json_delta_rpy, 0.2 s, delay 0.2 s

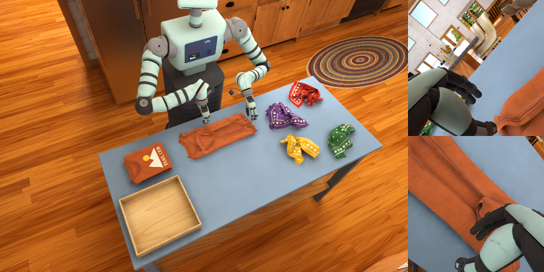R 337 -95 920, -37 2 -93, 93 -5 -37, 39, tips 13 14 104, 17 65 105, 3 65 105. L 453 137 931, 33 -1 -94, -94 5 -33, 39, tips 12 -14 104, 18 -66 106, 3 -66 105. Base. Camera 1171 -533 2098, -50 27 -82, 44 90 3

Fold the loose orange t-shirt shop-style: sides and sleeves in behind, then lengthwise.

{"right": {"position": {"x": 1.6, "y": 6.6, "z": 2.2}, "rotation": {"roll": 0.2, "pitch": -1.5, "yaw": 3.7}, "grip": 0.29, "thumb": {"thumb_x": 0.5, "thumb_y": 6.5, "thumb_z": -0.9}, "index": {"index_x": 0.0, "index_y": -5.0, "index_z": -0.5}, "middle": {"middle_x": 0.0, "middle_y": -2.5, "middle_z": -0.5}}, "left": {"position": {"x": 2.3, "y": 1.3, "z": -0.6}, "rotation": {"roll": 0.6, "pitch": 0.8, "yaw": -5.4}, "grip": 0.35, "thumb": {"thumb_x": -0.2, "thumb_y": -1.2, "thumb_z": 0.2}, "index": {"index_x": 0.0, "index_y": 1.3, "index_z": -0.5}, "middle": {"middle_x": 0.0, "middle_y": 0.9, "middle_z": 0.0}}}
